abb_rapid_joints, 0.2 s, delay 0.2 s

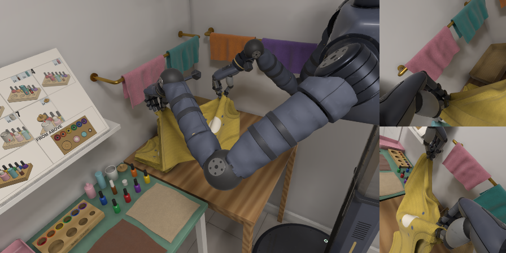R joints 19 12 -28 128 9 -96 18, 474 -84 326, 10 2 -100, 95 30 10, 0, tips 16 33 123, 21 47 125, 4 44 124, -13 47 121, -28 49 109. L joints 45 33 -39 99 46 -63 10, 626 126 362, 20 -13 -97, -83 51 -24, 0, tips 15 -39 124, 22 -50 126, 4 -48 125, -12 -47 122, -27 -49 110. Torso joints 901. Base. Camera 123 816 858, 40 -71 -58, -89 -44 -8
T_ROB_R: MoveAbsJ [18.7,12.3,-27.6,127.9,9.5,-96.4,18.0], vmax, fine, tool0;
T_ROB_R: g_MoveTo 0.0;
T_ROB_R: Set_thumb [16.1,32.8,123.1];
T_ROB_R: Set_index [21.4,46.9,124.5];
T_ROB_R: Set_middle [4.3,43.6,123.7];
T_ROB_R: Set_ring [-12.7,47.4,121.2];
T_ROB_R: Set_little [-27.6,49.1,108.9];
T_ROB_L: MoveAbsJ [45.3,33.4,-39.2,99.5,46.1,-63.4,10.3], vmax, fine, tool0;
T_ROB_L: g_MoveTo 0.0;
T_ROB_L: Set_thumb [14.5,-39.5,123.6];
T_ROB_L: Set_index [22.1,-49.9,125.6];
T_ROB_L: Set_middle [4.4,-47.6,125.5];
T_ROB_L: Set_ring [-12.5,-46.9,122.0];
T_ROB_L: Set_little [-27.2,-48.9,109.7];
Set_torso [901.0];
Set_base [0.0,0.0,0.0];

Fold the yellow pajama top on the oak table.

T_ROB_R: MoveAbsJ [24.9,14.8,-25.6,126.6,14.1,-99.3,19.3], vmax, fine, tool0;
T_ROB_R: Set_thumb [20.9,70.8,103.2];
T_ROB_R: Set_index [17.6,24.6,112.1];
T_ROB_R: Set_middle [5.3,35.4,118.8];
T_ROB_R: Set_little [-27.2,49.1,108.7];
T_ROB_L: MoveAbsJ [45.9,32.4,-38.3,102.1,40.1,-65.8,17.3], vmax, fine, tool0;
T_ROB_L: Set_thumb [21.5,-78.5,100.1];
T_ROB_L: Set_index [17.5,-24.0,111.6];
T_ROB_L: Set_middle [4.9,-35.5,117.9];
T_ROB_L: Set_little [-27.6,-49.3,109.6];
